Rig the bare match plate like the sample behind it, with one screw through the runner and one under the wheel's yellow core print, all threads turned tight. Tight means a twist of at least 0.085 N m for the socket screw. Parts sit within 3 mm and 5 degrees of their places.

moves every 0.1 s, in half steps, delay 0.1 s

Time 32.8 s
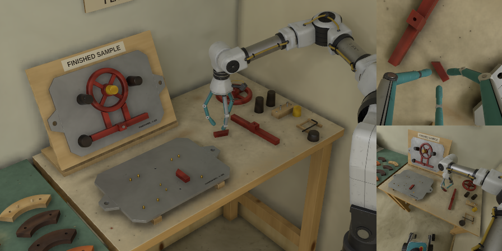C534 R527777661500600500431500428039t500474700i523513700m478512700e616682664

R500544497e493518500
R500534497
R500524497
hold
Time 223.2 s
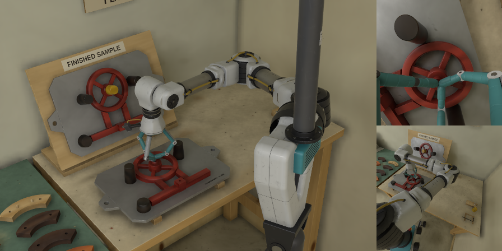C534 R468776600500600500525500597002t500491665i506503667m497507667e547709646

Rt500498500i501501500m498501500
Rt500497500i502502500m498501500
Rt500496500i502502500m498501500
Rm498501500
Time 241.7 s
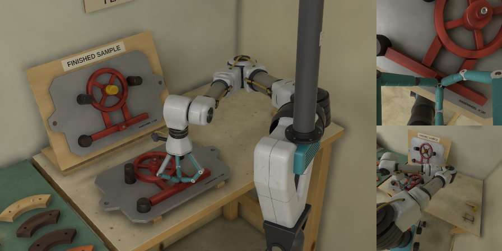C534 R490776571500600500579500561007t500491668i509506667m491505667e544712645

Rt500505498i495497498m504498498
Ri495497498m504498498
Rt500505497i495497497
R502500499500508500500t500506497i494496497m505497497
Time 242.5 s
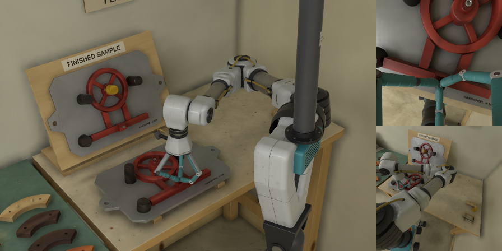C534 R490776572500600500596500529004t500492667i508504666m493504666e544712645

R502500499500644500500
R502500496500646500500
R502500496500646500500
R502500496500646503500
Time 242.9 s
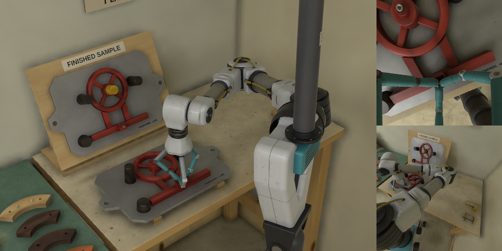C534 R490776572500600500588500453004t500492667i508504667m492504666e544714644

R502500496501646502500e507508503
R502500496501646502500
R502500496500646500500
R502500496498646501500
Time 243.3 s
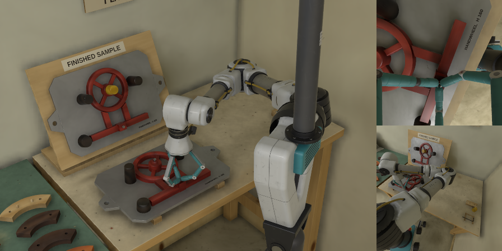C534 R490776572500600501518501402004t500492667i508505667m492504667e544716644

R502500496498646501500
R502500496498646501500
R502500496500646500500
R502500496500646500500
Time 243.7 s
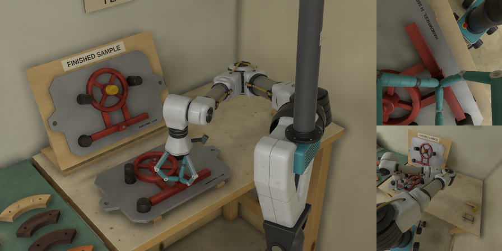C534 R490776572500600500442500419004t500492667i507505667m492504667e545718644

R502500496500646500500t500507496i495495497m507497495e504510499
R502500496501646502500e505484506
R502500496501646502500e503476508
R501498494500646500500
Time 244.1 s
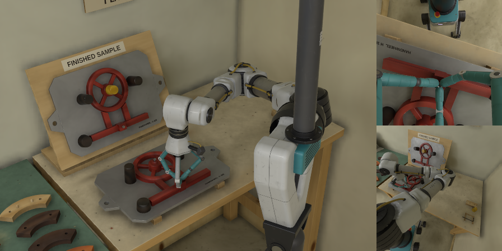C534 R490776572500600500403500475004t500492667i508505666m492505666e544717644

R501498494500646500500
R500498497498646501500
R500498497501644502500
R500498497501644502500
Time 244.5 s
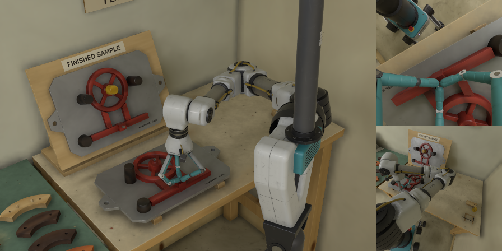C534 R490776572500600500415500552004t500493667i508505666m493505666e545718644

R500498497500646500500e504510499
R500498497500638500500
R500498497500602500500
hold
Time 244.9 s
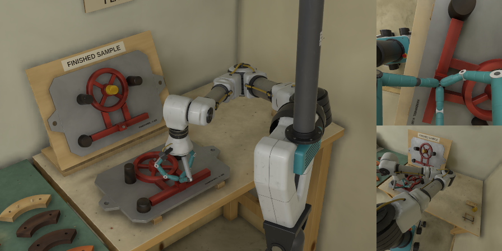C534 R490776572500600500472500596004t500493667i508505667m493505666e544719643

Rt500505497i495496498m505496497
Rt500504498i496497499m504497498
hold
R500500497500502500500
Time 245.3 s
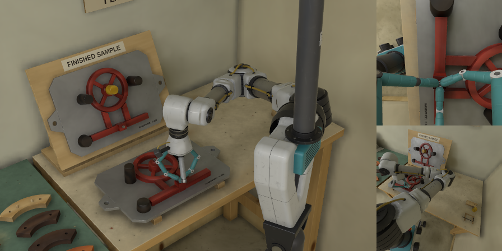C534 R490776572500600500482500598005t500492667i508505667m493505666e544720643

hold
hold
R500500497500498500500t500504498m503497498
R500498497500490500500t500501499i499499499m501499499
R500498497500454500500t500499500i501500500m499500500
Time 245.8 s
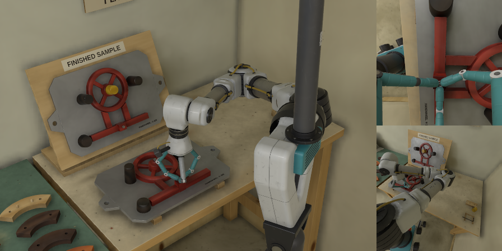C534 R490776572500600500482500598005t500492667i508505667m493505666e544720643

R500500497500412500500t500499500i501501500m499501500
R500500497500378500500t500498500i502501500m498501500
R500498497502362499500t500498500i502501500m498501500
R500498497502354499500e505482506
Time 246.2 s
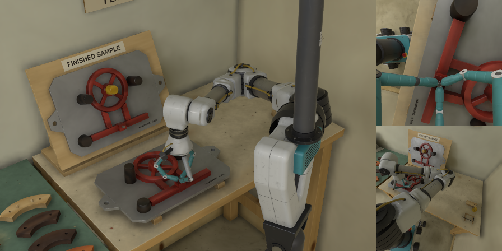C534 R490776572500600500433500574010t500489667i510506667m491506666e544719643

R500496497500352500500t500498500m500501500
R500498497500352500500m500500501
R500498497500352500500
R500498497500352500500m499499501
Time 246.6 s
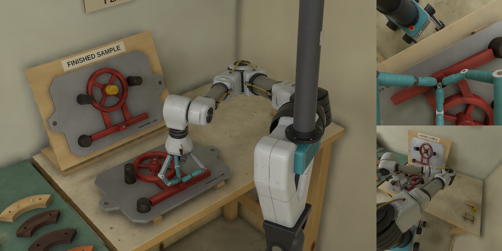C534 R490776572500600500400500502012t500488668i511506667m490507667e545716644

R500498497502352499500
R500498497502352499500
R500498497502350499500
R500498497500350500500
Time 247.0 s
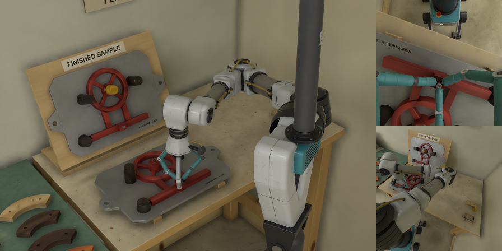C534 R490776572500600500423500436012t500488668i511506667m489506667e544715644

R500498497500352500500e507486507
R502498499500352500500
R500498497500352500500
R500498497502350499500
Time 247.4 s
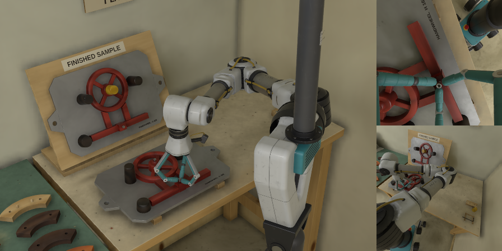C534 R490776572500600500494500400012t500488668i511506667m489506667e544713644

R500498497502352499500
R500498497502352499500
R500498497500352500500
R500498497500350500500e506486505
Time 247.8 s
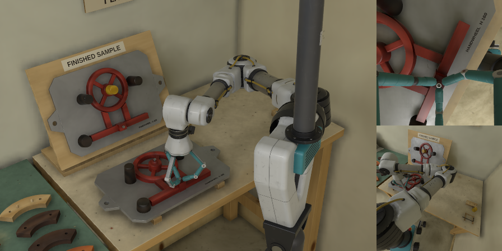C534 R490776572500600500569500427012t500488668i511506667m489506667e544711644

R500498497500350500500t500503500i498499500m502499500
R500498497500352500500t500505500i496498500m504498500
R500500497500352500500t500505500m504498500
R502498499500352500500t500499500i496498500m504498500
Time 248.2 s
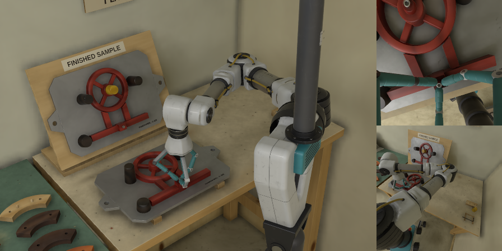C534 R490776572500600500600500501007t500490668i509505667m492505667e544709645

R502498499500366500500t500502499i499499499m502499499
R500498497500442500500t500505497i496497497m505498497
R500500497500532500500t500508495i494496495m507497495
R500500497500600500500e504500502
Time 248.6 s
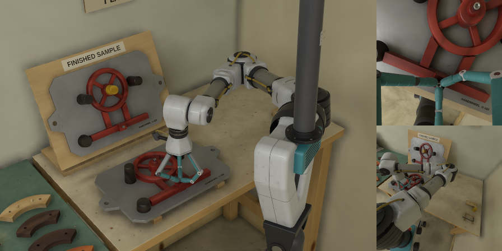C534 R490776572500600500584500555005t500491667i508505667m492504667e544709645

R500500497501634502500
R500498497501646502500t500505497i494496497m506496497
R500498497500650500500
R500498497498652501500
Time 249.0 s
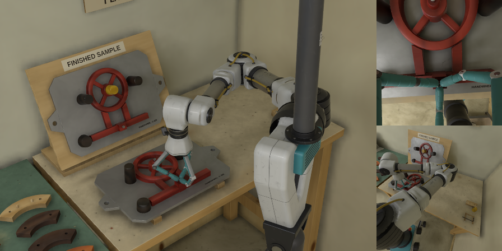C534 R490776572500600500598500478004t500492667i508504666m493505666e544710645

R500498497500652500500
R503498498500652500500
R502498496500652500500
R502498496501652502500
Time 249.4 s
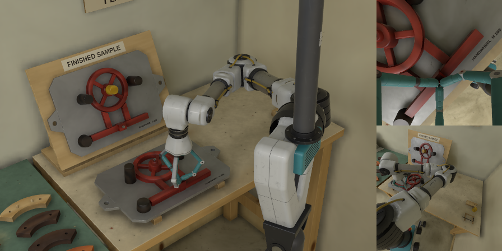C534 R490776572500600500549500413004t500491667i508504666m493504666e544712645

R502498496501652502500
R502498496500652500500e506508501
R502498496500652500500
R502498496500652500500
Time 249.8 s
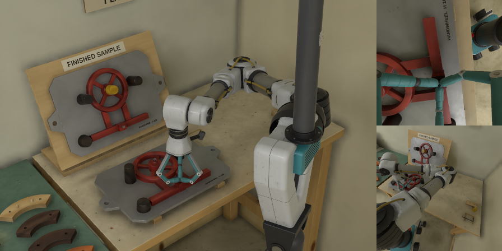C534 R490776572500600500468500405004t500491667i508504666m493504667e544714644

R502498496501652502500
R502498496501652502500
R502498496501652502500i494497496m506495496
R502498496498652501500t500503499i496499498m503496498e508510501
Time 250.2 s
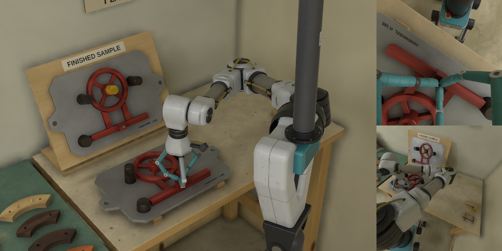C534 R490776572500600501408500460004t500492667i508504667m493505667e544716644

R502498496498652501500
R502498496498652501500
R500498497500652500500i497498498
R500498497500652500500
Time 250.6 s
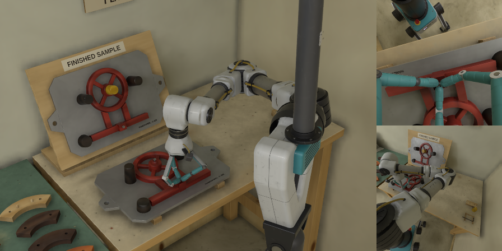C534 R490776572500600500405500531005t500492667i507505667m492504667e544717644

R500498497500652500500
R500498497501652502500
R500498497501646502500e507510500
R502498496501606502500
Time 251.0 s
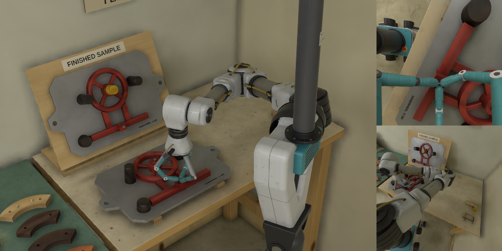C534 R490776572500600500459500591005t500491667i508505667m492504667e544720643

R502498496500562500500
hold
hold
hold
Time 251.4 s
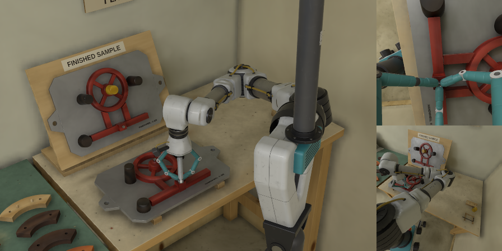C534 R490776572500600500494500600005t500491667i508505667m493504667e545720643

hold
R500498497501498502500t500502499i497498498m502497498
R500498497501490502500t500501500i499499500m501499500
R500498497500452500500t500499500i501500500m499500500
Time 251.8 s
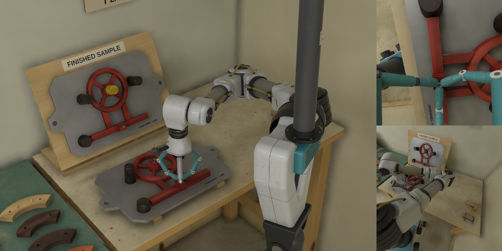C534 R490776572500600500492500600005t500491668i508505667m493504667e545720643

R500498497500410500500t500499500i501501500m499501500
R500498497502376499500t500498500i502501500m498501500
R500498497500358500500t500498500i502501500
R500498497500352500500m499501500
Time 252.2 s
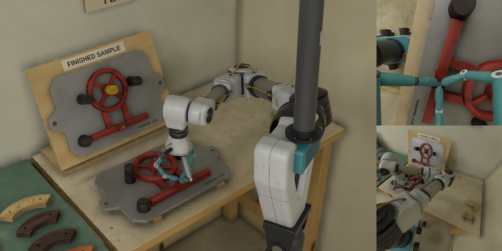C534 R490776572500600500433500574010t500489668i510506667m490505667e544719643

R500498497500350500500
R500498497500348500500i499500500e505482506
R500498497502348499500i500499500
R500498497502348499500m499500500
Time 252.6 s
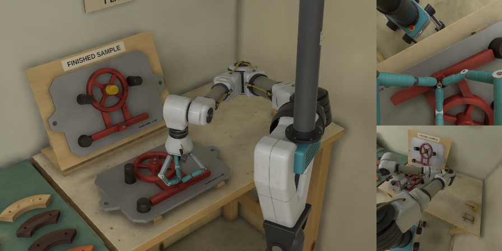C534 R490776572500600500400500500011t500488668i510506667m490506667e544717644

R500498497502348499500
R500498497500348500500t500499500
R502498499500348500500i500501500
R502498499500348500500
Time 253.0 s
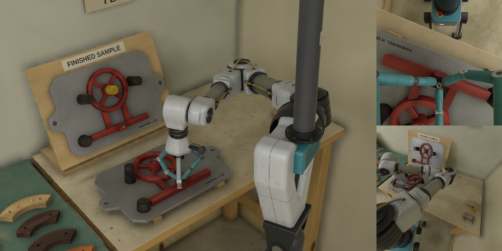C534 R490776572500600500433500426012t500487668i511506667m489506667e544715644

R502498499502348499500
R500498497502348499500e504484505
R500498497502348499500
R500498497500348500500
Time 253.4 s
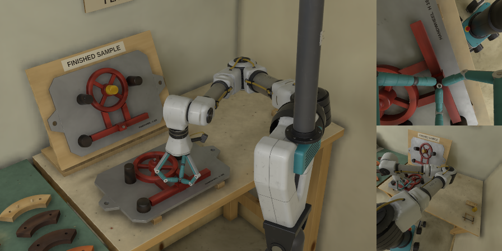C534 R490776572500600500499500400012t500487668i511507667m489506667e544713644

R500498497500348500500
R500498497500348500500
R500498497500348500500
R500498497500348500500
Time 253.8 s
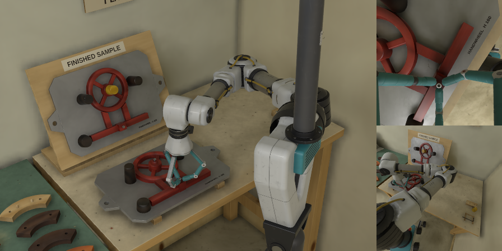C534 R490776572500600500574500432012t500487668i511507667m489506667e544711645

R500498497500348500500t500503500i498498500m502499500e506486505
R500498497500348500500t500505500i496497500m504498500
R500498497503348500500t500505500m504498500
R500498497503348500500t500500499i500500501m501500500
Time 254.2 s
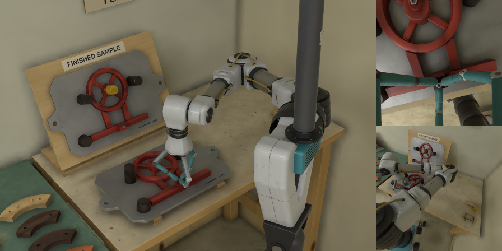C534 R490776572500600500600500509007t500490668i508505668m491505668e544709645

R502498496500362500500t500502498i498499498m503499498
R500498497500440500500t500505496i495497496m505497496
R500500497500530500500t500507497i493495495m507496496
R500500497500600500500t500506497
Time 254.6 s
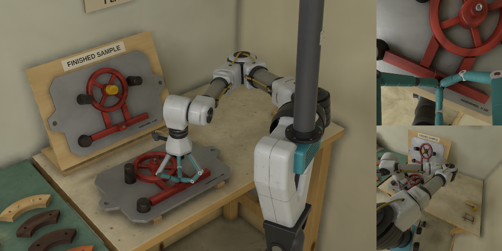C534 R490776572500600500589500545005t500491667i508504666m492505666e544709645

R500498497500634500500e508508504
R500498497500648500500
R500500497500652500500
R500500497501652502500
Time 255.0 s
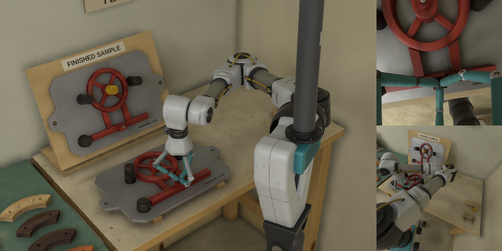C534 R490776572500600500595500468005t500492667i508504666m493505666e544710645

R500500497501652502500
R500500497501652502500e508508504
R500498497500652500500
R502498499498652501500
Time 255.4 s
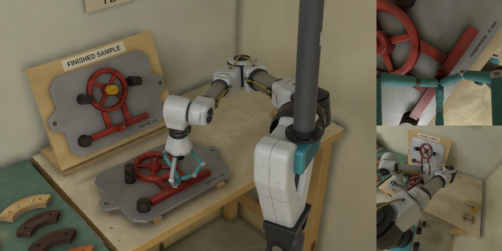C534 R490776572500600500540500408005t500491667i508504666m493505666e544712644

R502498499500652500500
R502498499500652500500i492497496
R502500496500652500500
R502500496500652500500e507508503
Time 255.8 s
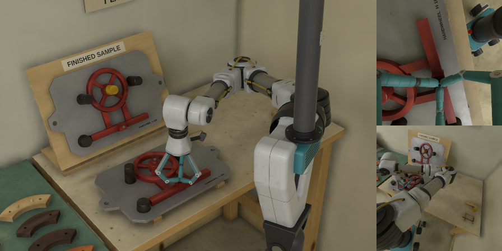C534 R490776572500600500468500405005t500492667i508504666m493505667e544714644

R502498496501652502500
R500498497501652502500
R500498497500652500500i493497496m506494496
R500498497498652501500
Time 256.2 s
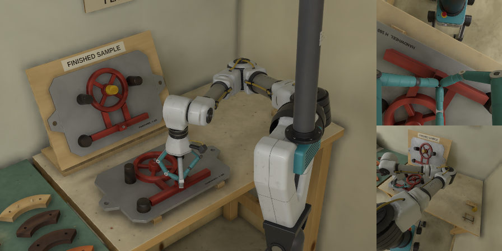C534 R490776572500600500408500460005t500492667i508504667m492505667e544715644

R502498496498652501500
R502498496500652500500
R502498496500652500500
R500498497500652500500e506510501
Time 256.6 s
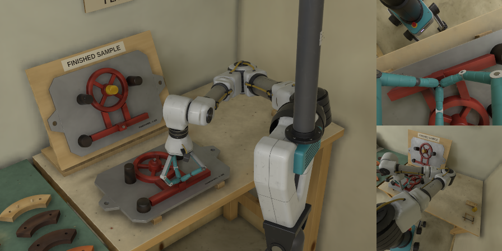C534 R490776572500600500409500541005t500492667i508505666m492505667e544718643

R500498497501652502500
R500498497501652502500
R502498496501644502500
R502498496500606500500
